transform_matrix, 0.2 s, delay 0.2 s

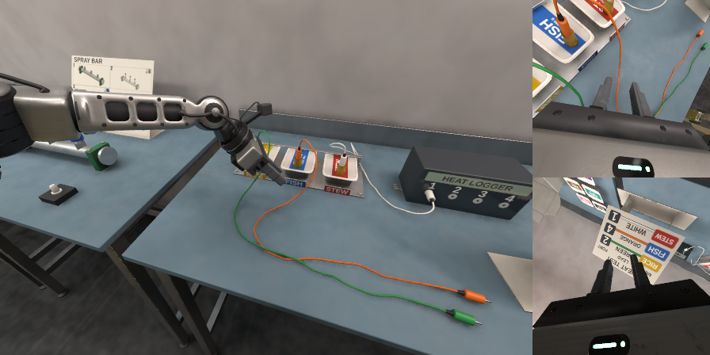R 123 -503 342, 81 -40 -42, 3 75 -66, 32. L 525 118 108, 25 -61 -75, -88 -46 9, 32. Base. Head 17 38. Camera 123 25 422, 75 23 -61, 29 -96 0
right matrix: -0.580 0.028 0.814 0.123 -0.522 0.755 -0.398 -0.503 -0.625 -0.655 -0.423 0.342; gripper: 0.032
left matrix: 0.400 -0.882 0.249 0.525 -0.639 -0.463 -0.614 0.118 0.657 0.087 -0.749 0.108; gripper: 0.032
base: 0.000 0.000 0.000
head: 0.296 0.661

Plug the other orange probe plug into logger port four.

right matrix: -0.580 0.028 0.814 0.123 -0.522 0.755 -0.398 -0.503 -0.625 -0.655 -0.424 0.342
left matrix: 0.367 -0.905 0.215 0.520 -0.665 -0.417 -0.620 0.102 0.651 0.085 -0.755 0.101
